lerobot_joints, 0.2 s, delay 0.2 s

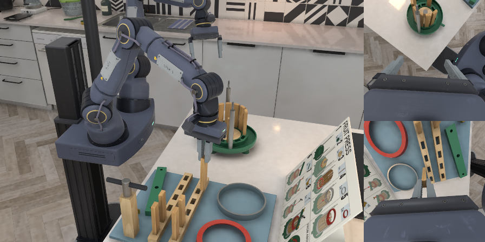R joints -19 34 -58 75 11 74 74, 494 -403 174, -1 -1 -100, -96 29 0, 10. L joints -12 -3 -5 103 -1 69 -56, 392 185 275, 19 -36 -92, -88 -48 1, 110. Torso joints 578. Base. Camera 643 -1271 789, -21 85 -49, 97 24 -1
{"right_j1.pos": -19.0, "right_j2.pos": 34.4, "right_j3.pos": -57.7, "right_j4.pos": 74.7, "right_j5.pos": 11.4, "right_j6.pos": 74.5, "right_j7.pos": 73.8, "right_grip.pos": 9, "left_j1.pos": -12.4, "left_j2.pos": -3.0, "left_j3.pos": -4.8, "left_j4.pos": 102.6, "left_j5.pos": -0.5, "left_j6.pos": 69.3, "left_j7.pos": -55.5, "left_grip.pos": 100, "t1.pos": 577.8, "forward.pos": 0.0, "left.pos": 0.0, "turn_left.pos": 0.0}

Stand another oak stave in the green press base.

{"right_j1.pos": -27.1, "right_j2.pos": 40.0, "right_j3.pos": -56.0, "right_j4.pos": 70.4, "right_j5.pos": 13.8, "right_j6.pos": 77.4, "right_j7.pos": 85.4, "right_grip.pos": 0, "left_j1.pos": -12.4, "left_j2.pos": -3.0, "left_j3.pos": -4.8, "left_j4.pos": 102.6, "left_j5.pos": -0.5, "left_j6.pos": 69.4, "left_j7.pos": -55.5, "left_grip.pos": 100, "t1.pos": 577.6, "forward.pos": -0.2, "left.pos": -0.1, "turn_left.pos": 0.0}
